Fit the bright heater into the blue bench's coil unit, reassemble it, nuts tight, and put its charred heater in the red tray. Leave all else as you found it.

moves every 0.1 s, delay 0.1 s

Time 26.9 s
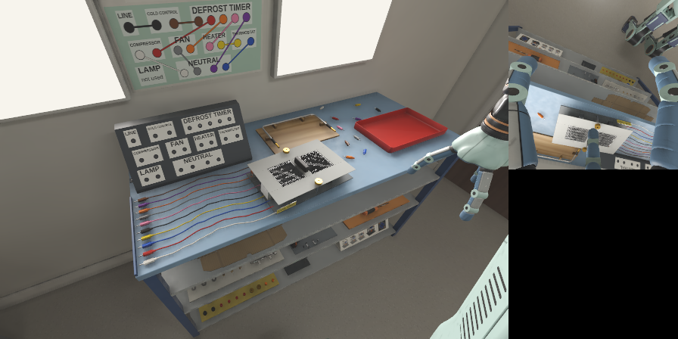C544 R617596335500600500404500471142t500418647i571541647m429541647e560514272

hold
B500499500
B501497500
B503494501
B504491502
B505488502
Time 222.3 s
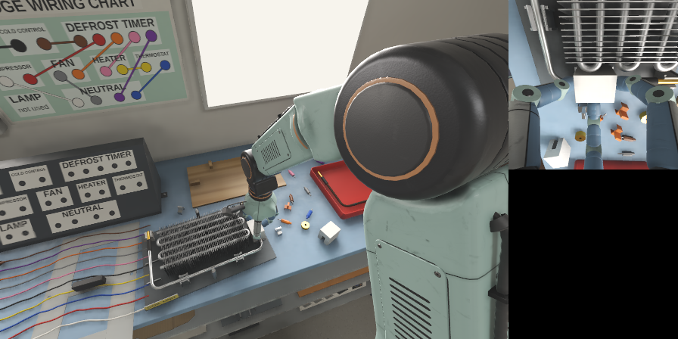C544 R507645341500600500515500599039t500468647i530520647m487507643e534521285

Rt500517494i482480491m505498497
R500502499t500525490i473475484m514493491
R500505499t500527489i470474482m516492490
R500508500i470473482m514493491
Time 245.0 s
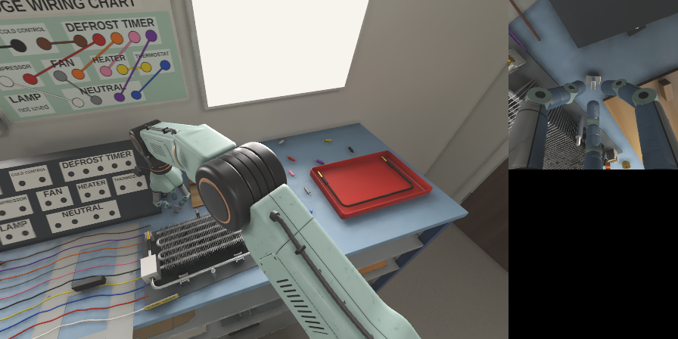C544 R439645366500600500567500574022t500481647i516510647m484509647e497560304

R500512500t500505500i495497500m505497500
R500511500t500505500i495497500m505497500
R500508500t500505500i495497500m505497500
R500505500t500505500i495497499m506497499
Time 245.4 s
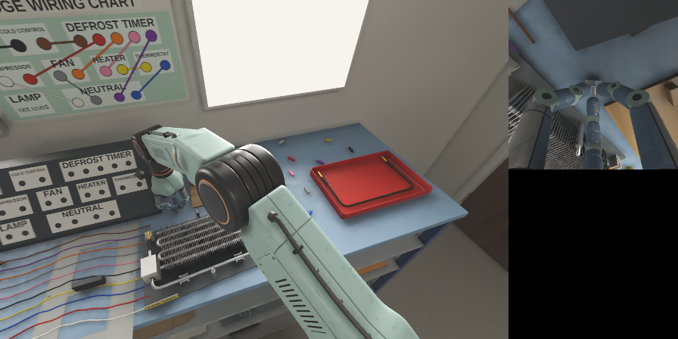C544 R439650366500600500568500573007t500488647i510506647m490506647e496562305

Rt500500499i499499499m504498499
Rt500504497i494496496m506497496
Rt500508495i489493493m510494493
Rt500512494i485491490m513492491
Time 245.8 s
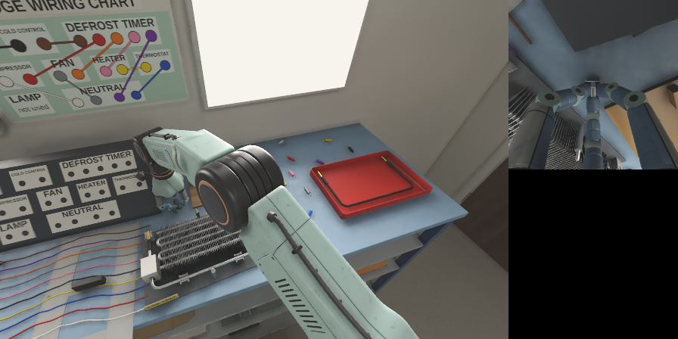C544 R439650366500600500568500573004t500489646i509505647m493504646e496562305

Rm512493493
Ri487490491m510495494
hold
R500498500m509495494
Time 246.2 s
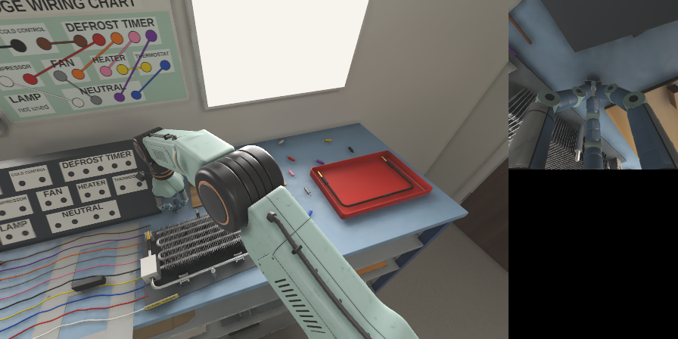C544 R439650366500600500568500573000t500490646i507505646m495503645e496562305

R500495500
R500485500500499500500
R500473499500496500500i488489492
R504468490500492500500
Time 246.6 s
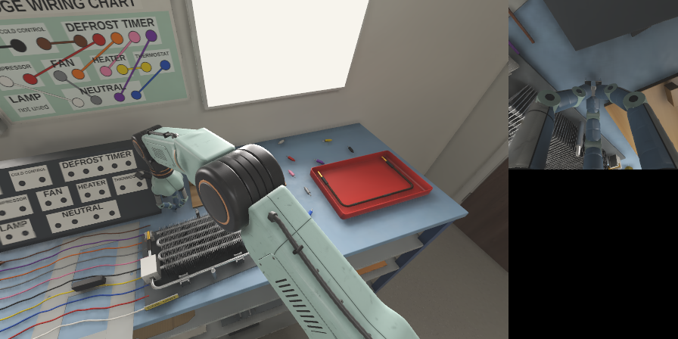C544 R439646366500600500567500574000t500490646i507505646m495503645e497559304

R509469477500488500500
R513479464500487500500
R516491455500488500500t500511494i488488491m508495495
R518498452500488499500
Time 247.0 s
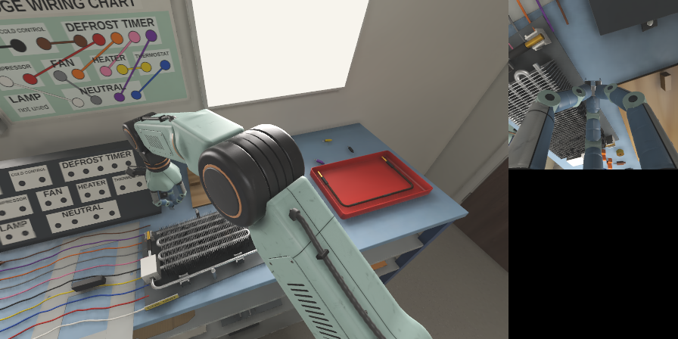C544 R444635351500600501552500585000t500490646i507505646m495503645e504542295

R518500451499488499500
R518500451499488500500
R518500451499488500500
R519500450499488500500
